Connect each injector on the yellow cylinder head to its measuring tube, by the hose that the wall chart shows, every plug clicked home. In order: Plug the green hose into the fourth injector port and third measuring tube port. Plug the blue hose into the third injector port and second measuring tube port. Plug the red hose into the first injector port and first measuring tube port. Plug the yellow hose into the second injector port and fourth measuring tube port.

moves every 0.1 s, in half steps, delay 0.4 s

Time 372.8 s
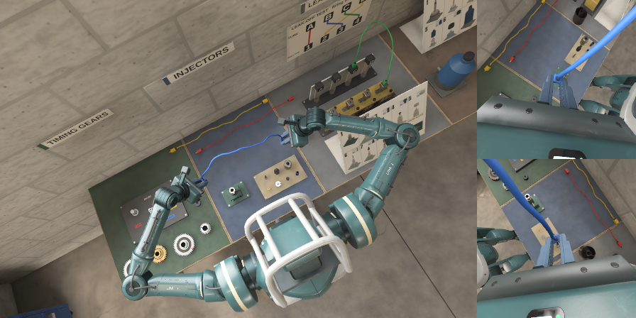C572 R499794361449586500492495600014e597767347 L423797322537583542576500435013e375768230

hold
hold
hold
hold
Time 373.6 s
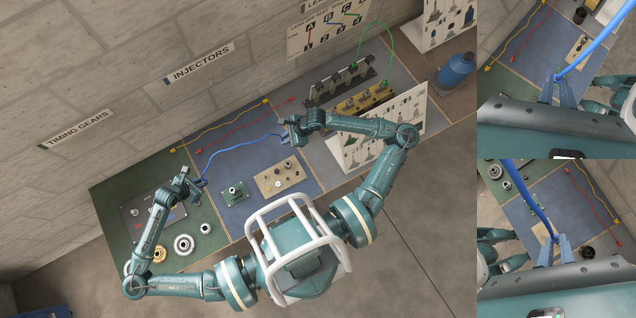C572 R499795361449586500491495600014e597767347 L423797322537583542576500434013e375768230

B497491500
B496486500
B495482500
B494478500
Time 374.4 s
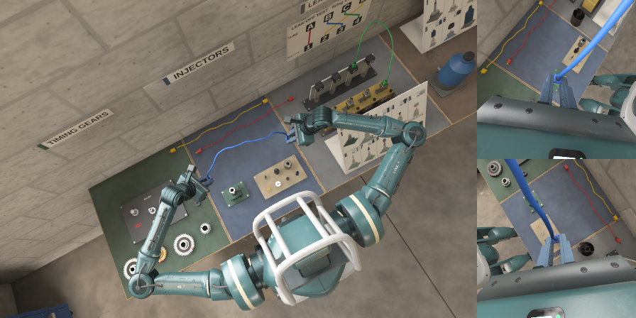C572 R506795362449586500491495600014e603767348 L429797323537583542575500434013e381768231

B490464500
B489462500
B489461499
B488461500
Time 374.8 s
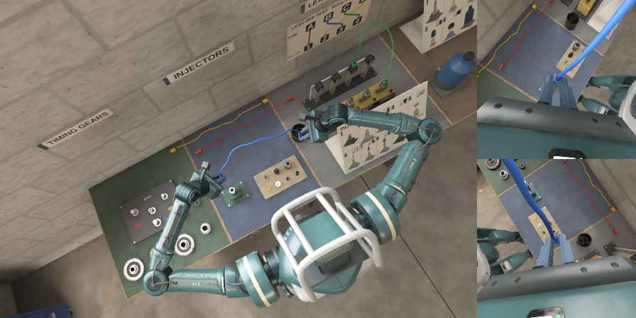C572 R519795364449586500492495600014e615767350 L442797325537583542575500434013e393768233

B488460500
B489461500
B489463499
B489464499
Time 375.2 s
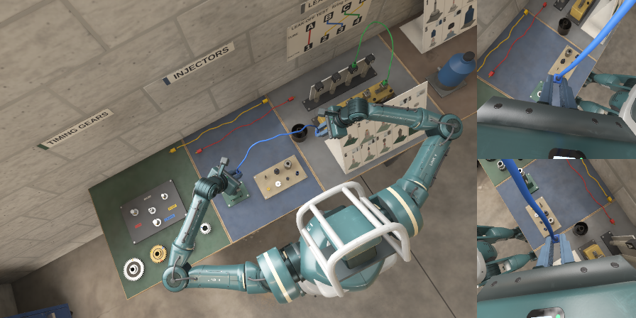C572 R535795368449586500492495600014e631767353 L459797329537583542575500434013e409768237

B490466500
B491467500
B492471500
B493475500
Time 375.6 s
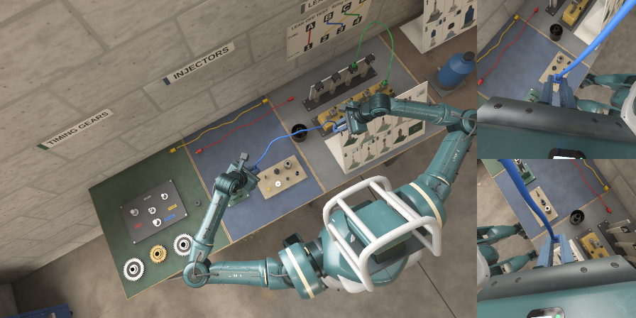C572 R552795371449586500492495600014e648767356 L475797332537583542575500434013e426768240

B493478500
B494482500
B496486500
B498490500
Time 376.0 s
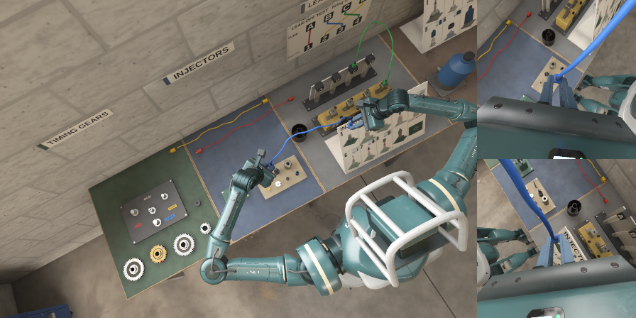C572 R566795373449586500492495600014e662767359 L489797334537583542575500434013e440768242

B499495500
B499498500
B500496500
B500492500
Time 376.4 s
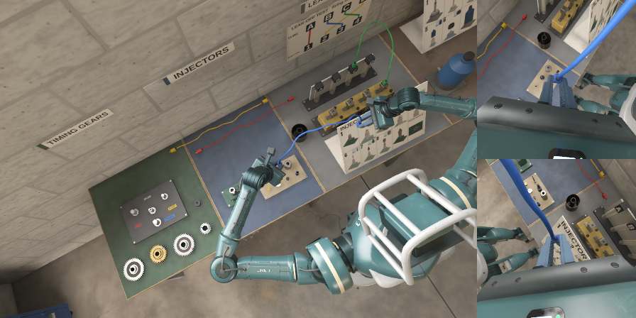C572 R573795374449586500492495600014e670767360 L496797335537583542575500434013e448768244

B501487500
B501482500
B501477500
B501474500
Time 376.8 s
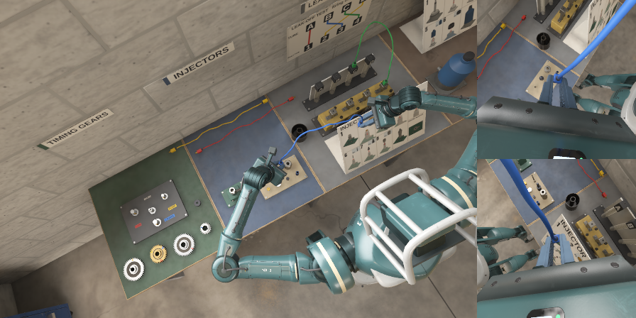C572 R574795375449586500492495600014e672767361 L497797336537583542575500434013e450768244

B502471500
B502468500
B502465500
B502464500
